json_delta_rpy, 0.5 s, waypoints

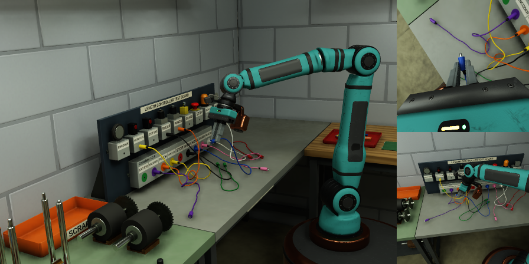R 376 460 208, 6 43 -90, 99 -14 0, 14. Camera -695 1761 668, 64 -72 -25, -75 -65 -5

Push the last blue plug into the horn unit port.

{"arm": {"position": {"x": 69.4, "y": -174.3, "z": 102.6}, "rotation": {"roll": -0.5, "pitch": -0.4, "yaw": -18.4}, "grip": 0.00}}
